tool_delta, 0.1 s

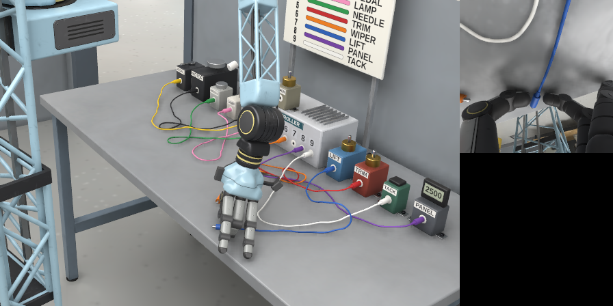R 27 862 1299, -25 96 -13, 16 -9 -98, 21, tips 0 -22 155, 30 122 160, 0 22 160, -30 125 157. Camera 866, 2 45 89, 100 -4 0

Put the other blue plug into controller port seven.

R502501503500500501502t500498503i500504496m500500500r500500501
